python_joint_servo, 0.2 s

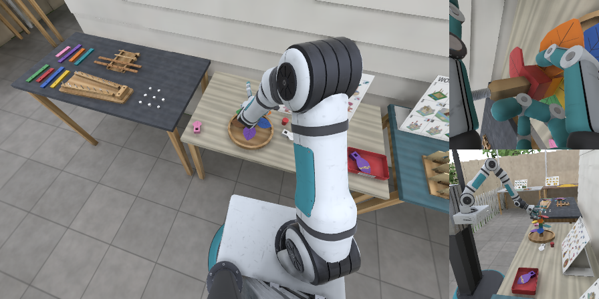R joints -28 37 118 -131 37 14, 666 196 952, 82 -8 -56, -40 63 -67, 93, tips 0 -107 139, 35 -11 146, -12 -17 93, -22 30 147, -97 -32 140. Torso joints 721. Camera 6 203 1649, 47 11 -88, 23 -97 0
arm.servo_j([-0.493, 0.654, 2.053, -2.280, 0.645, 0.239])
arm.gripper.move(0.093)
arm.move_thumb(0.000, -0.107, 0.139)
arm.move_index(0.035, -0.011, 0.146)
arm.move_middle(-0.012, -0.017, 0.093)
arm.move_ring(-0.022, 0.030, 0.147)
arm.move_little(-0.097, -0.032, 0.140)
torso.move(0.721)

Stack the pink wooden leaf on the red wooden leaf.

arm.servo_j([-0.508, 0.607, 2.095, -2.257, 0.648, 0.227])
arm.gripper.move(0.094)
arm.move_thumb(0.000, -0.106, 0.139)
arm.move_index(0.035, -0.012, 0.147)
arm.move_ring(-0.021, 0.030, 0.147)
